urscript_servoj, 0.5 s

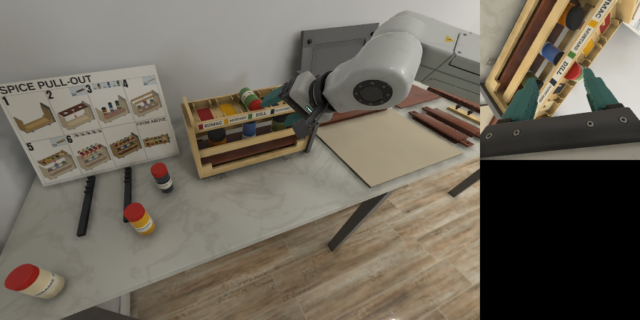R joints 73 86 -81 114 -114 55 -95, 873 -60 246, 74 22 -64, 34 70 63, 68. Torso joints 380. Base. Head -20 46. Camera 518 167 503, 65 -24 -72, -34 -94 0
servoj([1.2666, 1.4942, -1.4150, 1.9939, -1.9816, 0.9572, -1.6538])
rq_move(70)
set_torso([0.380])
set_base([0.000, 0.000, 0.0000])
set_head([-0.3491, 0.8025])

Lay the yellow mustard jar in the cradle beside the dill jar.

servoj([1.0251, 1.3150, -1.3592, 2.0161, -2.0294, 1.1553, -0.9180])
set_base([0.000, 0.000, 0.0001])
set_head([-0.3496, 0.8037])
